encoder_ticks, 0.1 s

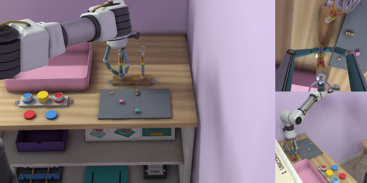R joints 77 8 -113 63 89 -62 -144, 646 -7 53, 0 1 -100, -93 -37 0, 10, tips 0 -13 199, 11 7 199, -7 4 198. Torso joints 500. Base. Camera -436 -1002 1231, 58 48 -66, 63 -78 -2
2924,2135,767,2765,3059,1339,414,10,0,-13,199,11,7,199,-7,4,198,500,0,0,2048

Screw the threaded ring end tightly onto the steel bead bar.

2922,2133,770,2764,3051,1336,534,0,0,-9,198,8,4,198,-7,4,198,500,0,0,2048
